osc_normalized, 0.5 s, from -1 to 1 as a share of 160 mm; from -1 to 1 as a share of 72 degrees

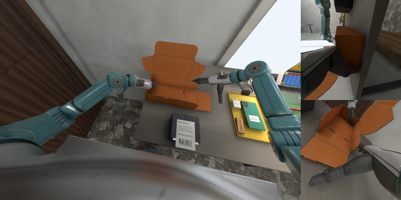R 561 -249 815, 0 0 -100, 32 95 0, 96, tips 73 -29 100, 27 144 96, 5 147 107. L 535 96 826, 70 -17 -70, 11 99 -13, 4, tips 18 -40 123, 21 -58 124, 5 -59 124. Base. Camera 149 14 1303, 50 10 -86, 20 -98 0

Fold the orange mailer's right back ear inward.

[-0.271, 0.020, 0.000, -0.005, 0.000, 0.102, -1.00, 0.031, 0.007, -0.017, -0.002, -0.003, 0.006, 0.000, 0.000, 0.000, 0.000, 0.000, 0.000, 0.000, 0.000, 0.000, 1.00, 0.000, 0.000, 0.000, 0.000, 0.000, 0.000, 0.000, 0.000, 0.000, 0.000, 0.000, 0.000]
